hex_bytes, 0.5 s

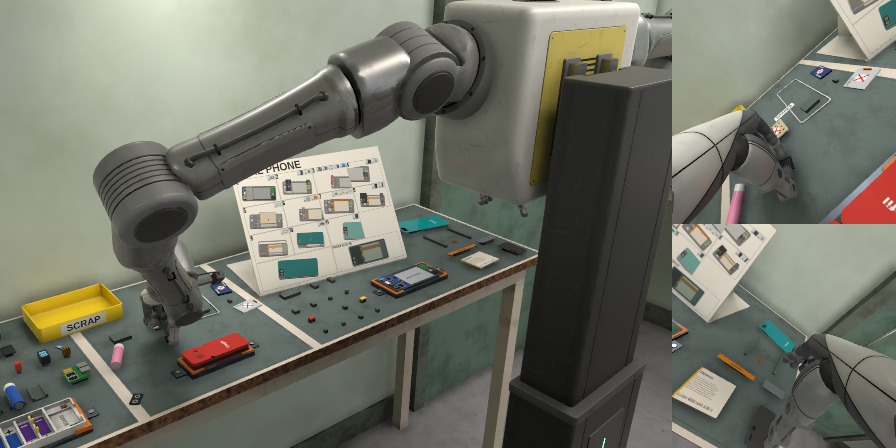R 444 566 1568, 0 100 0, -63 0 77, 104, tips 9 -10 133, 25 112 135, 7 113 135, -11 113 131. L -315 684 1097, 0 100 0, 50 0 -87, 4, tips 17 -36 123, 19 -66 124, 7 -47 77, -11 -44 68. Base. Camera 697, 1 37 93, 100 -2 0

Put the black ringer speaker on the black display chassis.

800800800800800800000800800800800800800800800800800800800A21804625822820924FC3800800800800800800800800800800800800800800800
